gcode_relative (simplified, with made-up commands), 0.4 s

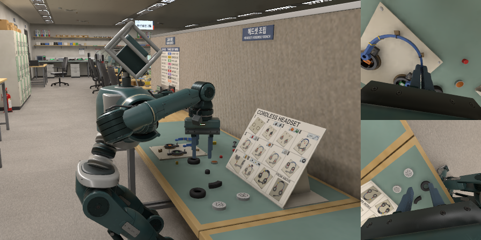R 198 -452 182, 0 0 -100, -94 35 0, 39. L 384 95 59, 0 -1 -100, 50 -87 1, 5. Base. Camera -196 -1419 517, 31 93 -21, 95 -31 0

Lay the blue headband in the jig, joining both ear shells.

T2 G91 G1 X0.0 Y0.5 Z-3.5 A0.0 B0.0 C0.0 S0.0
